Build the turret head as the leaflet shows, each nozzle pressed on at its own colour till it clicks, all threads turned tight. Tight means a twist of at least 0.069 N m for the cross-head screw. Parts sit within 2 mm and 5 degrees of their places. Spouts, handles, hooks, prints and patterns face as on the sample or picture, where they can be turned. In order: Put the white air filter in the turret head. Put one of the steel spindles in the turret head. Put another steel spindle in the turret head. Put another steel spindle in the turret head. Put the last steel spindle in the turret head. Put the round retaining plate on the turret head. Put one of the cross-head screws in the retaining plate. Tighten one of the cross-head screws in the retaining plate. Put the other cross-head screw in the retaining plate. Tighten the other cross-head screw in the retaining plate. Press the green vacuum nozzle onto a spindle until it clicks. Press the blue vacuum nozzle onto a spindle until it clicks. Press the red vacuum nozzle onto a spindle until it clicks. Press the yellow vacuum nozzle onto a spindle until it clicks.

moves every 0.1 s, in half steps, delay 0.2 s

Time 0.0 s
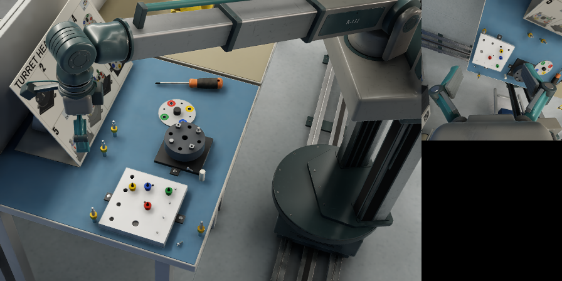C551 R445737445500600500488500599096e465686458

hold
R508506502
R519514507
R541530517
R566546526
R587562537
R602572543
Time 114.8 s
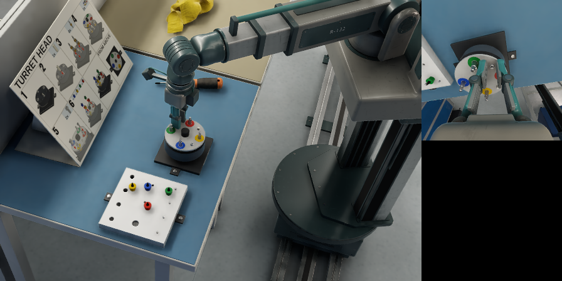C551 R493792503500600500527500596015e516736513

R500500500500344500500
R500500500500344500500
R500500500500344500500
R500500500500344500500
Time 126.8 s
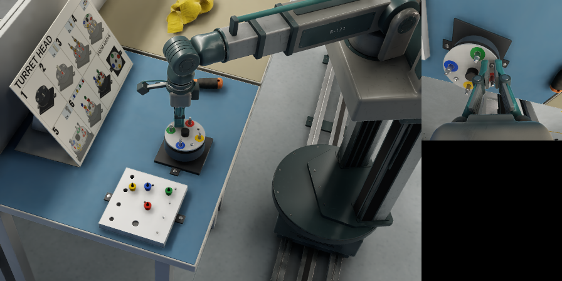C551 R493792503500600500511500599007e516736514

R498500499500656500500
R498500499500656500500
R498500499500656500500
R498500499500656500500
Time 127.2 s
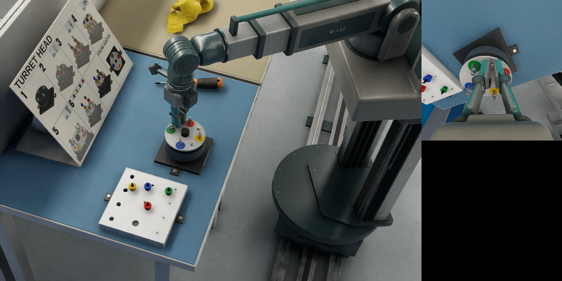C551 R493792503500600500581500558007e516736514

R498500499500656500500
R498500499500656500500
R500500500500656500500
R500500500500650500500
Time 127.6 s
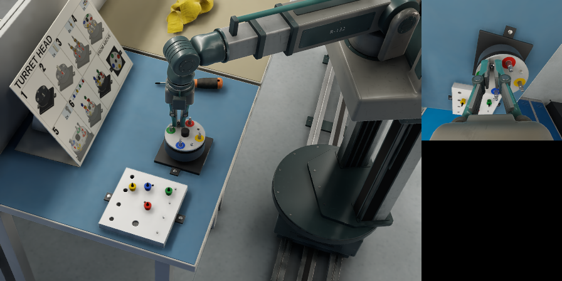C551 R493792503500600500598500479007e516736513

R500498500500614500500
R500498500500570500508
hold
hold
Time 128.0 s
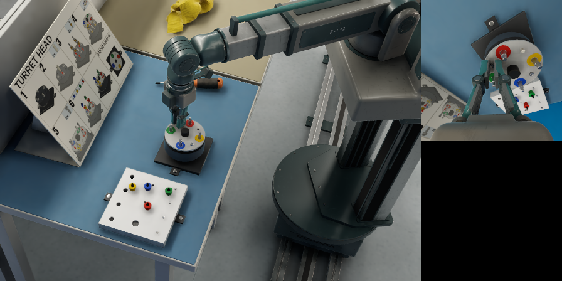C551 R493792503500600500564500423007e516736513

R500500500
R500500500501494498500
R500500500501454498500
R500500500500408500500
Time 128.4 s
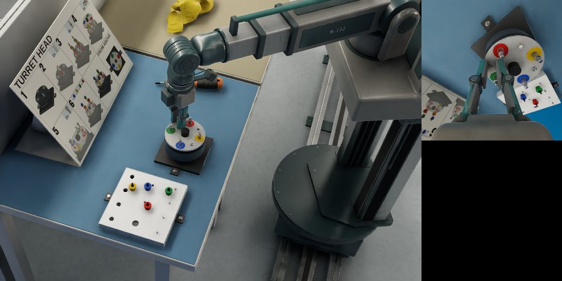C551 R493792503500600500560500420015e516736513

R500500500500372500500
R500500500500354500500
R500500500500348500500
R500500500500346500500
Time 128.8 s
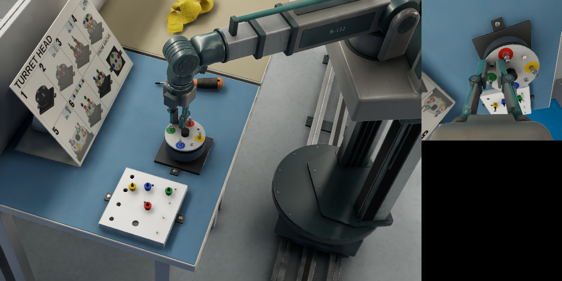C551 R493792503500600500593500464015e516736513

R500500500500344500500
R500500500500344500500
R500500500500344500500
R500500500500344500500
